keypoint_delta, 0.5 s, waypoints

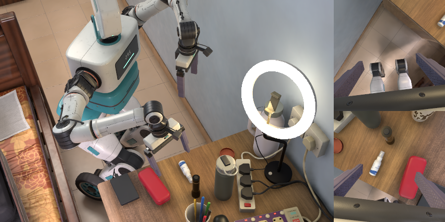R -40 1315 912, 20 98 -5, -76 12 -64, 128. L 27 1232 1228, 0 100 0, -38 0 -92, 128. Camera 2207, -3 75 66, 100 5 0

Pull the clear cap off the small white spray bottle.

R500539500 L500539500
